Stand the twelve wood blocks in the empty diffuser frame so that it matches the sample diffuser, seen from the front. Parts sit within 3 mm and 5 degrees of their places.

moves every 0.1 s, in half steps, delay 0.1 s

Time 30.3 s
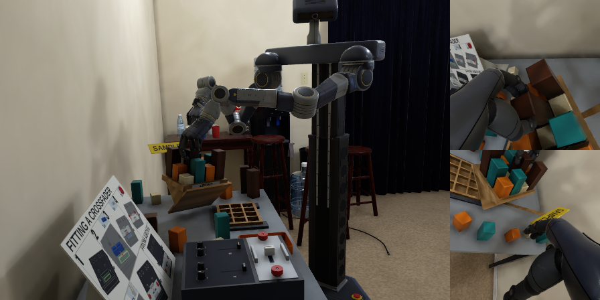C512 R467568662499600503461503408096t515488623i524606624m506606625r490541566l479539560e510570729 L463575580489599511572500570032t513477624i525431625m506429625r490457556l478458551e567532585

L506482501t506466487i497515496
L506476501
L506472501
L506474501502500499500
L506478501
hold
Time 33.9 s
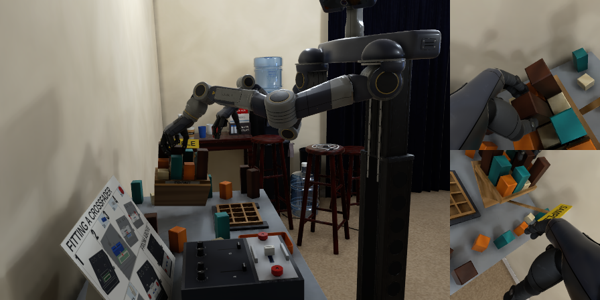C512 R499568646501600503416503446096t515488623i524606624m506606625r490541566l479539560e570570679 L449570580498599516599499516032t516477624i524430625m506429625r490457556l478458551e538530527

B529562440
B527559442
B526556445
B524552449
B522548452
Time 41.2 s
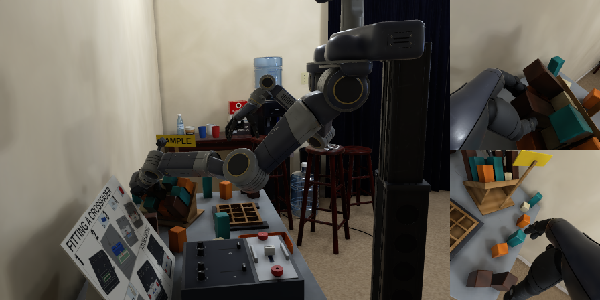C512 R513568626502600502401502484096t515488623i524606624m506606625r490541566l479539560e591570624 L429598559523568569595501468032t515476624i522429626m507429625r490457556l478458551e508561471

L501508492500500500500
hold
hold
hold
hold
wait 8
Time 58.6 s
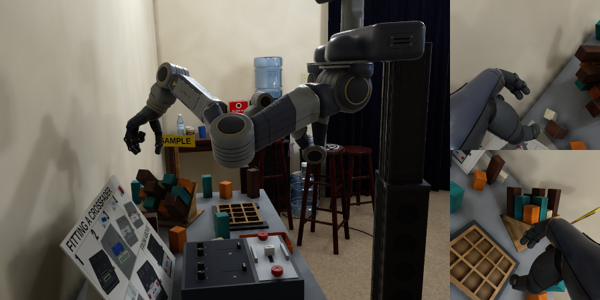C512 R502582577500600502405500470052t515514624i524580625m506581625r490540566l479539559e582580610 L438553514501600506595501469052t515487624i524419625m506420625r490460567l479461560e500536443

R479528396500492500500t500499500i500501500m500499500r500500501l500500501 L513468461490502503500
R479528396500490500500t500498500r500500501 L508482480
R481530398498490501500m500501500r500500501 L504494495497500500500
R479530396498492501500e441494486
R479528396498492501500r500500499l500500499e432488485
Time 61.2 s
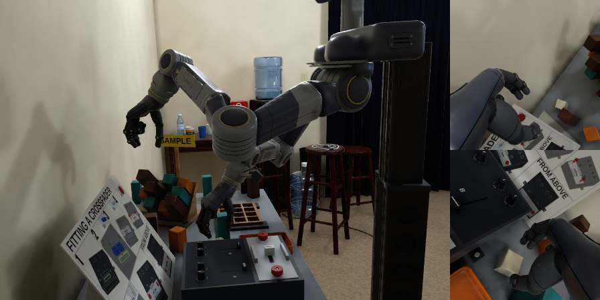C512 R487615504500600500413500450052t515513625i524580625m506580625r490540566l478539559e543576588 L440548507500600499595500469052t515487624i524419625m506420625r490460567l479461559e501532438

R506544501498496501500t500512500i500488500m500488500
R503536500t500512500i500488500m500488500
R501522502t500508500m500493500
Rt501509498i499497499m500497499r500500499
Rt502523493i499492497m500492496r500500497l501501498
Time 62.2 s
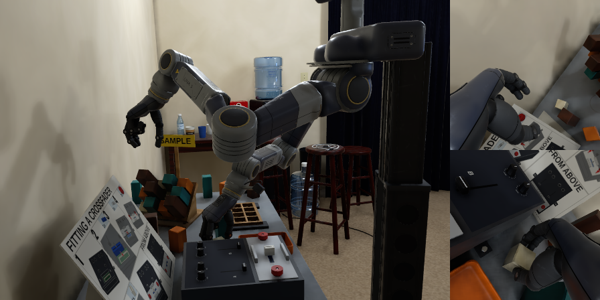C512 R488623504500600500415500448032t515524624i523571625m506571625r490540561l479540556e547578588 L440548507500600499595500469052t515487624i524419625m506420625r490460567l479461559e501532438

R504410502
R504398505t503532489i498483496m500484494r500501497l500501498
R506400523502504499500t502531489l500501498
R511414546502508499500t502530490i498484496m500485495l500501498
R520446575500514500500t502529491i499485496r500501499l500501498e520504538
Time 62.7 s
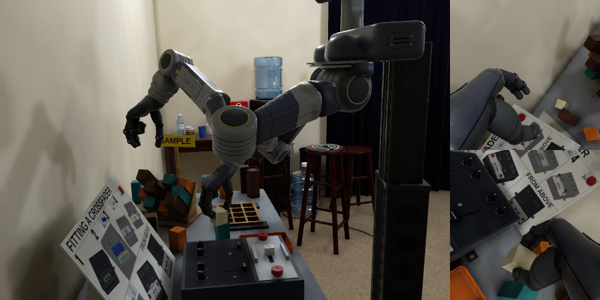C512 R488598507500600500414500450032t515523624i524570625m507570625r490541557l478541552e540573589 L440548506500600499595500469052t515487624i524419625m506420625r490460567l479461559e501532438

R523476597500518500500t502528491m499486495e551520547
R525502606500518500500t502527491i498486496r499501499e579532544
R526518607502518499500t502526492r499501499e598536533
R526524604502520499500m499487495e607536519
R524526598502518499500r500501499
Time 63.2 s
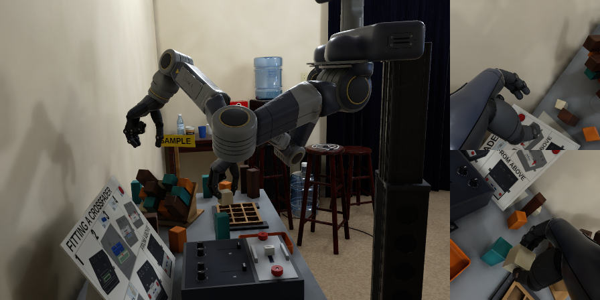C512 R494596534500600500407499464032t515523624i523570625m506570625r490542556l478542551e556579600 L440547507500600499595500469052t515487624i524419625m506420625r490460567l479461559e501532438

R522524585502516499500e609530473
R520522575502514499500t503527491m500486495e590520472
R516520570500514500500e561500513
R517526582500516500500e549480561
R521536594500516500500t503529491i499486496e556466578
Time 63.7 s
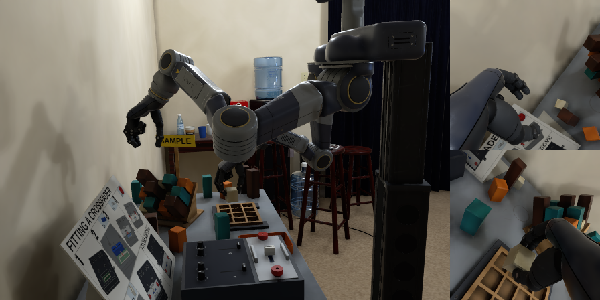C512 R498601555499600500402499479032t515523624i523570625m506570625r490543556l478542551e582585598 L440548506500600499595500469052t515487624i524419625m506420625r490460567l479461559e501532438

R524548594502516499500
R524556584500516500500e557458562
R517554557500512500500e535458556
R511546532500506500500e512468543
R504528512e500482524
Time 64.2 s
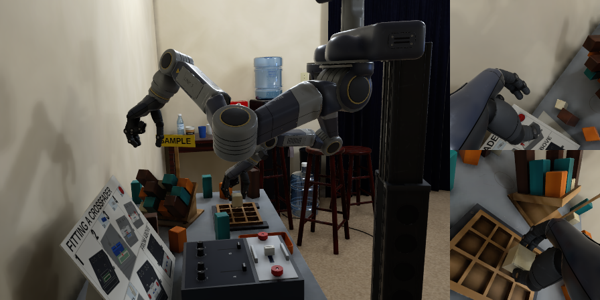C512 R503615576500600500400500491032t515523624i524570625m507570625r490543556l478542551e596574617 L440547507500600499595500469052t515487624i524419625m506420625r490460567l479461559e501532438

R502510503500502500500e497496507
hold
hold
hold
R500498497 L503498500
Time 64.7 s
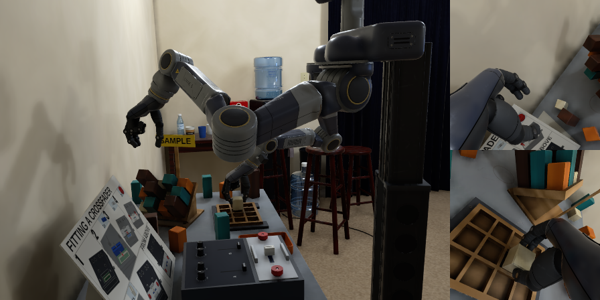C512 R503618577500600500400500492032t515523624i524570625m507570625r490543556l478542551e597572620 L440548507500600499595500469052t515487624i524419625m506420625r490460567l479461559e501532438

R499500496
R499504496
R500508497
R503510498
R504510499
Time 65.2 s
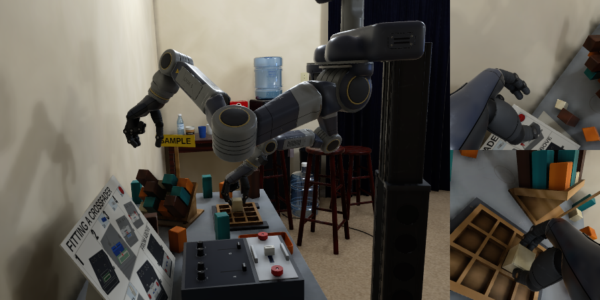C512 R503619576500600500400500492032t515523624i524570625m507570625r490543556l478542551e596573620 L440547507500600499595500469052t515487624i524419625m506420625r490460567l479461559e501532439

R503510500
R502512499
R502514499e492496506
R502510499e493494510
R503506500
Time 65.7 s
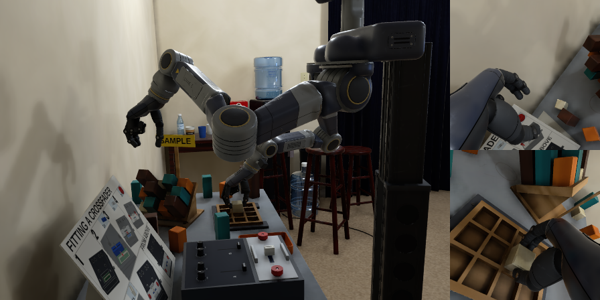C512 R503622576500600500400500492032t514523624i524570625m507570625r490543556l478542551e596572620 L440547507500600499595500469052t515487624i524419625m506420625r490460567l479461559e501532439

R503502500
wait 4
Rt502518495i499491498m499491497
Rt500503500i500498500m500498500
Rt500499500i500501500m500501500
Rt500498500i500503500m500503500
Rt500497500i500504500m500504500
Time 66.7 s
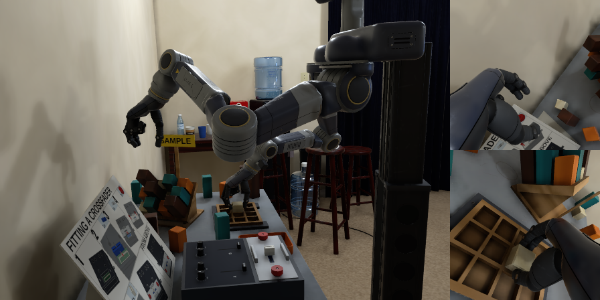C512 R503622576500600500400500492036t514521625i524572625m507572625r490543556l478542551e596572621 L440547507500600499595500469052t515487624i524419625m506420625r490460567l479461559e501532439

R502498499t500494500i500506500m500506500r500499501l500499501
R502498499t500492500i500507500m500507500r500499502
Rt501495500r500498506l501498505
Rr500499504l501499504
Rl501499506
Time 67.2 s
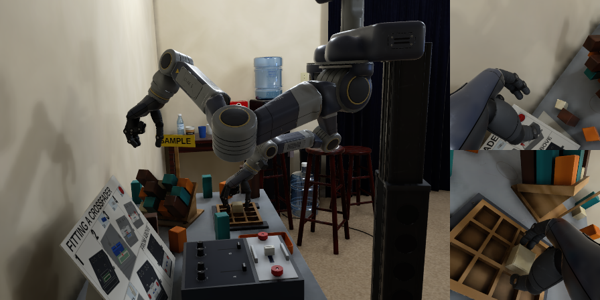C512 R503623576500600500400500492052t515513625i524580625m506580625r490541560l478540554e596572621 L440547507500600499595500469052t515487624i524419625m506420625r490460567l479461559e501532439

Rr500500502
Rl501499503
Rr500500502l500500502
Rr500500502l500500501
R502486499r500500502
R502456499r500500502
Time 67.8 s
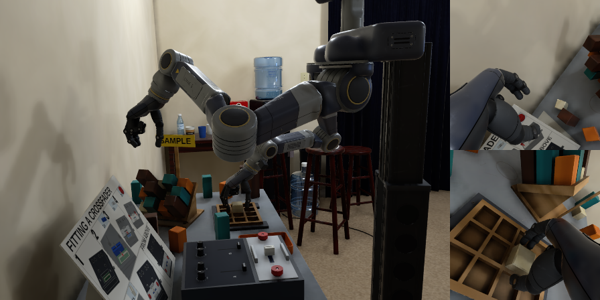C512 R503623576500600500400500492053t515513625i524580625m506580625r490541564l479539559e596572621 L440547507500600499595500469052t515487624i524419625m506420625r490460567l479461559e501532439

R503436500
R503434500
R502446499
R502472499
hold
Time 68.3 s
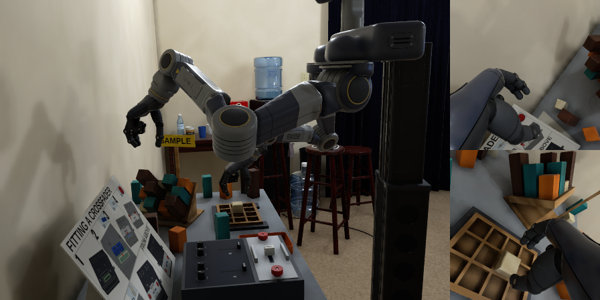C512 R503608576500600500400500492053t515513625i524580625m506580625r490541565l479539560e593571623 L440547507500600499595500469052t515487624i524419625m506420625r490460567l479461559e501532439

hold
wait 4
B500501502
B501502514
R503500498 B502504533
B503506549
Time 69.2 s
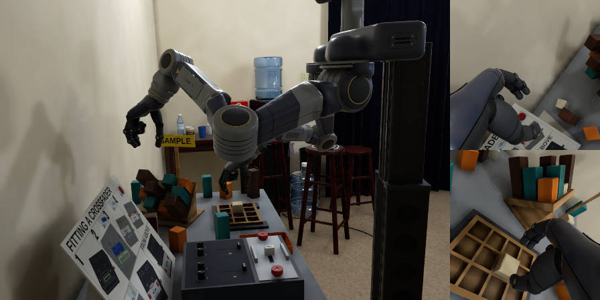C512 R502608575500600500400500491053t515513625i524580625m506580625r490541565l479539560e591571622 L440547505500600499595500470052t515487624i524419625m506420625r490460567l479461559e502532437

B503507557
B503507557
B503506550
B503504536
B501502518
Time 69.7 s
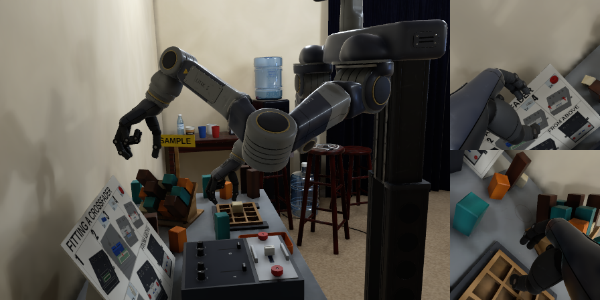C512 R491608552500600500404500472053t515513625i524580625m506580625r490541565l479539560e570571616 L444548471500600500599500489052t515487624i524419625m506420625r490460567l479461559e518532417

hold
hold
hold
hold
hold
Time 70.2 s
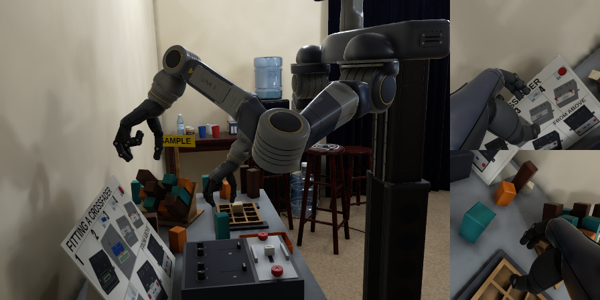C512 R490608549500600500405500469053t515513625i524580625m506580625r490541565l479539560e566571615 L446547467500600499600500493052t515487624i524419625m506420625r490460567l479461559e521532414

hold
hold
hold
R473490487497498500500
R442480471496498498500
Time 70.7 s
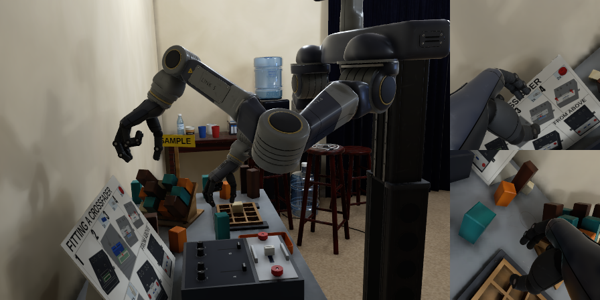C512 R489608548500600500405500469053t515513625i524580625m506580625r490541565l479539560e566571615 L446547466500600499600500493052t515487624i524419625m506420625r490460567l479461559e521532414

R421474459493498497500e407514464
R411470456493496497500e394494473
R407466454492496499500e388476478
R407464454492496499500e390464478
R406464455492498499500e396456476
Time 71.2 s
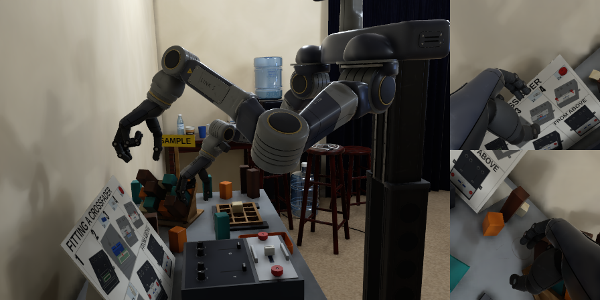C512 R466600536503600494406501465053t515513625i524580625m506580625r490541565l479539560e542571607 L445548466500600499600500493052t515487624i524419625m506420625r490460567l479461559e521532414

R406464455492498499500e404452470
R404464453490496500500e413450465
R403466454491496501500e420448457
R403472454493498500500e425448448
R404484456492498499500e434452439
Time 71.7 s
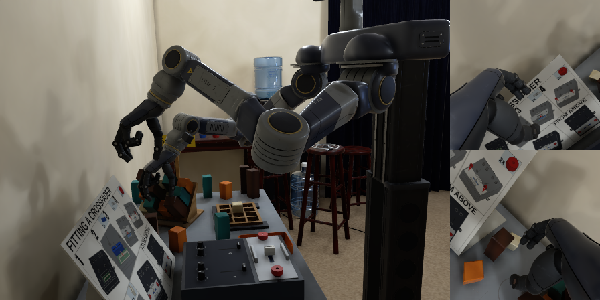C512 R440591523507599486408501462053t515513625i524580625m506580625r490541565l479539560e516558598 L445547466500600499600500493052t515487624i524419625m506420625r490460567l479461559e521532414

R412512460492498499500
R425542468493498500500
R453576482
R479594495
R495590504
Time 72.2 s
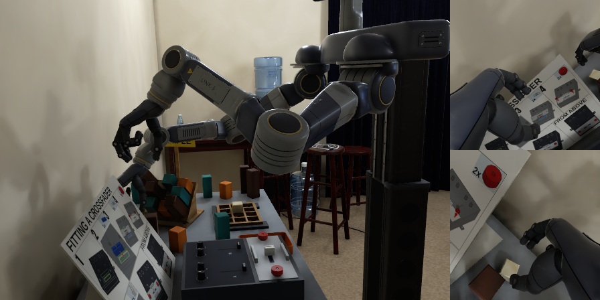C512 R421602513510598481409501460053t515513625i524580625m506581625r490541565l479539560e504552581 L445548466500600499600500493052t515487624i524419625m506420625r490460567l479461559e521532414

R500570507
R502538506
R501512504
hold
hold
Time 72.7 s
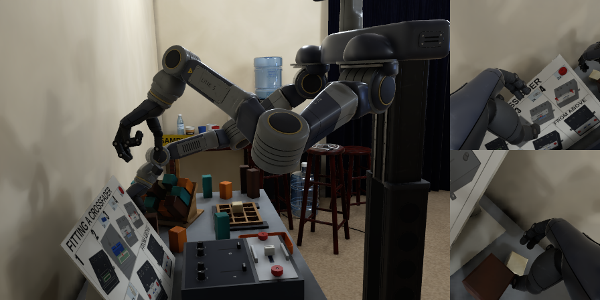C512 R421615513508598481408500460053t515513625i524580625m506581625r490541565l479539560e506556576 L445547466500600499600500493052t515487624i524419625m506420625r490460567l479461559e521532414

hold
hold
R504496502
R505496504
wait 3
R503518500
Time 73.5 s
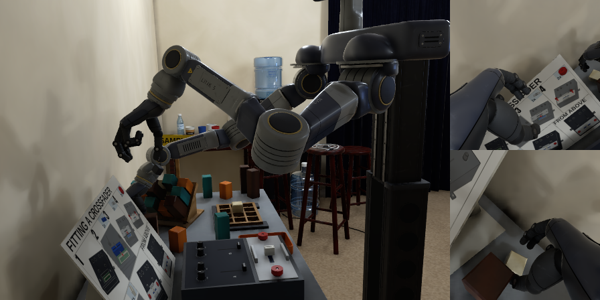C512 R421614514508598481408500460053t515513625i524580625m506581625r490541565l479539560e506556577 L445547466500600499600500493052t515487624i524419625m506420625r490460567l479461559e521532414

R503538500500502500500t500504500i500496500m500496500
R506544501t500512500i500488500m500488500e499502481
R504536502t500512500i500488500m500488500
R501520502t500511500i500493500m500493500
R503506500t500508498i499497499m500497498l500500499
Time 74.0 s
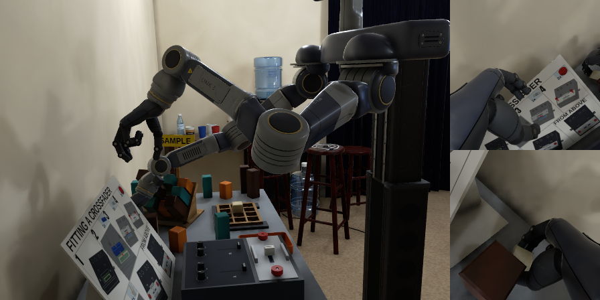C512 R421623514508598481408500461035t515521625i524571626m507571626r490541565l479539560e507557574 L445547466500600499600500493052t515487624i524419625m506420625r490460567l479461559e521532414

Rt502522493i498491497m499491496r500500498l500500497
Rt503533488i498485496m499485494r500500497l501500497
Ri498484495r500500497
R504492502t503533488i498481495m500482494r500500497l501501498
R504466502r500500497l501501498
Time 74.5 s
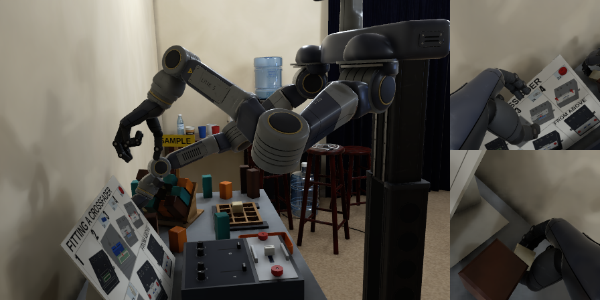C512 R421624514508598481408500461032t515524624i523571625m506571625r490541562l479539556e507557573 L445548466500600499600500493052t515487624i524419625m506420625r490460567l479461559e521532414

R503436500l500500498
R503410500i498482495r500500497l500500498
R504396502t503531489i498484495m499484494l500500498
R507392503t503530490i498484496r500501497l500501498e484466529
R512394506t503529491i499485496m499485495e486464528
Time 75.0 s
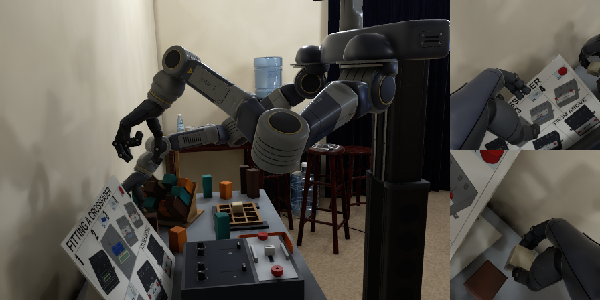C512 R421603514508598481408500461032t515523624i523570625m507570625r490541558l479540553e506554579 L445547466500600499600500493052t515487624i524419625m506420625r490460567l479461559e521532414

R526400516499502498500t503528491l500501499e496474535
R542408527499506498500m499486495r499501499l500501499e506486545
R560432543500508500500t502527491i498486496e522504558
R576454554500508500500t502526492r500501499e539518563
R585478559499510498500r500501499e552530561
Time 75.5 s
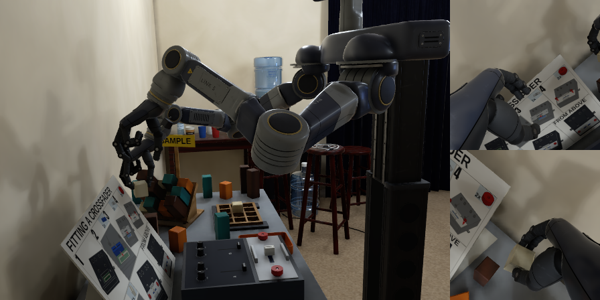C512 R431580521506598481406499466032t515523624i524570625m507570625r490542556l478542551e507550592 L445548466500600499600500493052t515487624i524419625m506420625r490460567l479461559e521532414

R589500562500510497500e563540556
R589514562500510497500e572546549
R588524560500510497500e580548543
R587530558500510497500e589550534
R587534558502510499500e596550524
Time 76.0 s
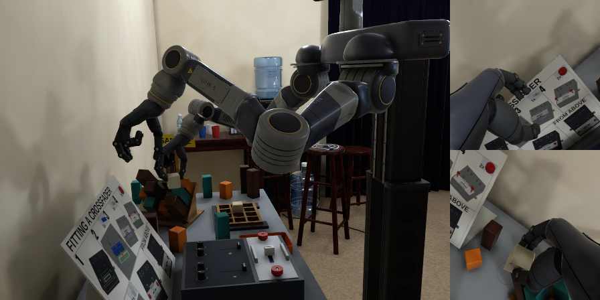C512 R454582538505598480403499475032t515523624i524570625m507570625r490543556l478542551e525561607 L445548466500600499600500493052t515487624i524419625m506420625r490460567l479461559e521532414

R585538557502510499500e607550514
R584542555499510498500e616550503
R581546555499510498500e622546488
R578548553502508499500e623534482
R572554549502508499500e616502507
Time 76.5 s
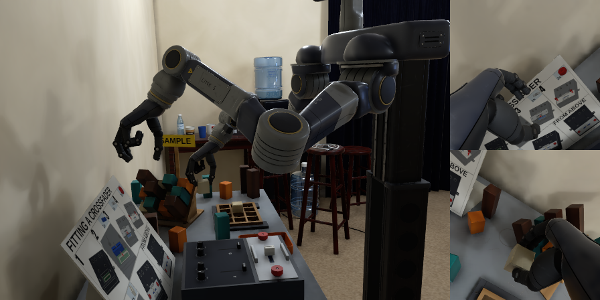C512 R476593553502598479401499486032t515523624i524570625m507570625r490543556l478542551e556575610 L445547466500600499600500493052t515487624i524419625m506420625r490460567l479461559e521532414

R567564545502508499500e603464544
R561574540500508500500e583438563
R551580532499506498500e556432561
R534572523e523450542
R517556510e502472526
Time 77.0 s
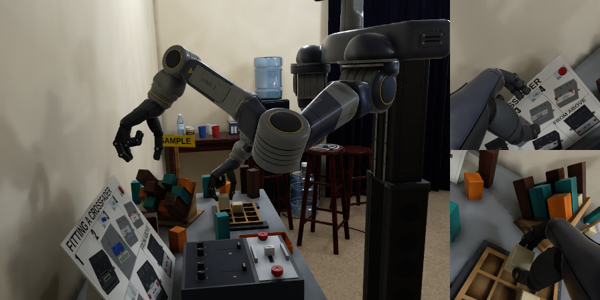C512 R492612564501598479400500492032t515523624i524570625m507570625r490543556l478542551e582565620 L446547466500600499600500493052t515487624i524419625m506420625r490460567l479461559e521532414

R507532503t503527492e494488512
Re495496504
hold
hold
hold
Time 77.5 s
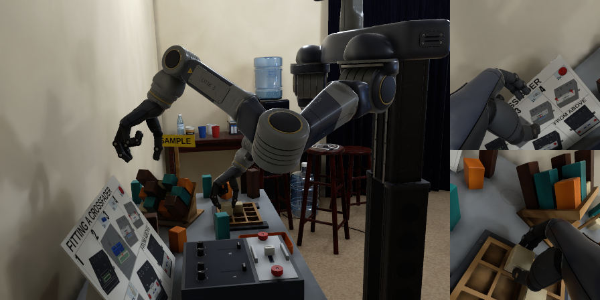C512 R493618565502598479400500492032t515523624i524570625m507570625r490543556l478542551e583561623 L445547466500600499600500493052t515487624i524419625m506420625r490460567l479461559e521532414

hold
R500500497
hold
hold
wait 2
R501502502500502500500e492496506
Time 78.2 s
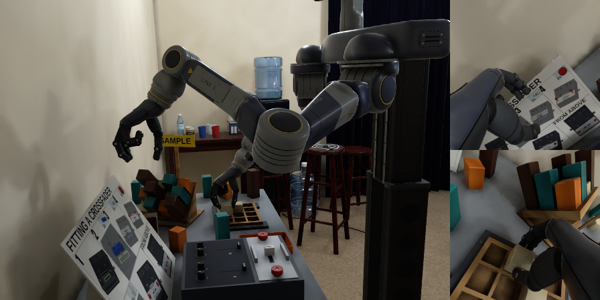C512 R493618565502598479400500492032t515523624i524570625m507570625r490543556l478542551e583561623 L445547466500600499600500493052t515487624i524419625m506420625r490460567l479461559e521532414

R501504502e490492510
R501508502e490494507
R501510502e494496505
R503510500e494498505
R503510500e492498503
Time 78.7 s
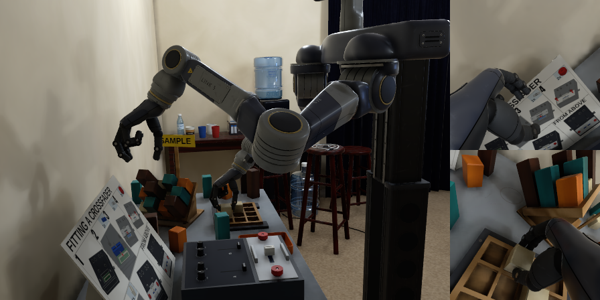C512 R492620565502598479400500493032t515523624i524570625m507570625r490543556l478542551e581560624 L445547466500600499600500493052t515487624i524419625m506420625r490460567l479461559e521532414

R502510499e494498502
R502510499e494498502
R502510499e492500503
R503506500e494500502
Rt504528491e497500500
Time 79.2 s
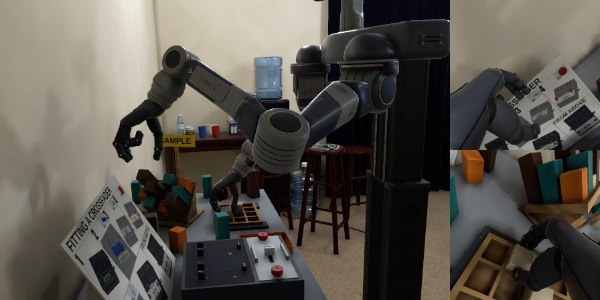C512 R492622565502598479400500493032t515523624i524570625m507570625r490543556l478542551e580559625 L445548466500600499600500493052t515487624i524419625m506420625r490460567l479461559e521532414

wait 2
Rt503525493i498488497m499488496
Rt501511498i499495499m499495499e492498503
Rt500499500i500501500m500501500e489492508
Rt500498500i500502500m500502500
Rt500497500i500503500m501503500
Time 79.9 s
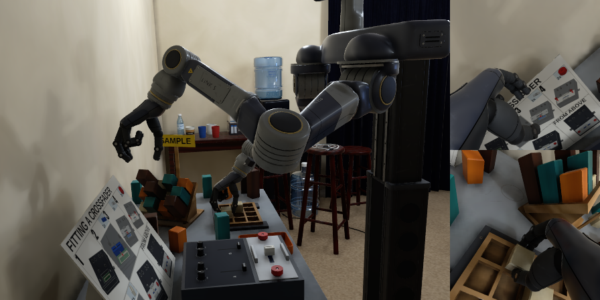C512 R492622565501598479400500493034t516521625i524571625m506571625r490543556l478542551e579558626 L445547466500600499600500493052t515487624i524419625m506420625r490460567l479461559e521532414

Rt500497500i500504500m500504500
R502498499t500492500i500508500m500508500r500500503l500499503
Rt500494500i500506500r500499504
Ri500504500r500498507l501498506
hold
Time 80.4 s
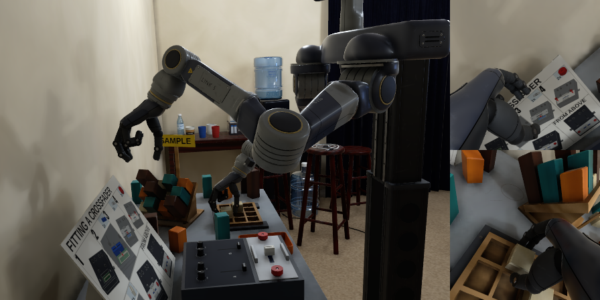C512 R492623565502598479400500493050t516514625i524579625m507579625r490542558l478541553e579558626 L445547466500600499600500493052t515487624i524419625m506420625r490460567l479461559e521532414

Rr500501503l500500503
Rr500500502l500500502e494496505
Rr500500502e489490508
Re487490509
R503496500r500499501l501500501e485488511
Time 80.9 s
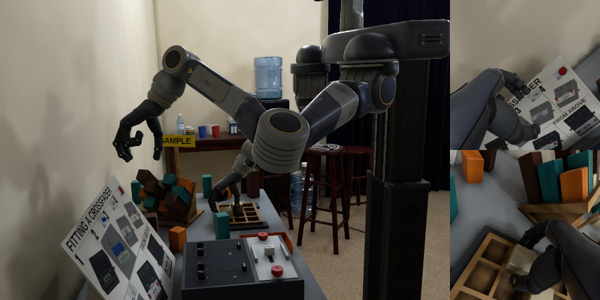C512 R492623565502598479400500493053t515513624i524580625m507580625r490541565l478539559e578557627 L445547466500600499600500493052t515487624i524419625m506420625r490460567l479461559e521532414

R505474504r500499501e484470522
R508446511501500502500e489454530
R518430532504500502500
R529426553507500500500e531422532
R531436574507500500500e542408527
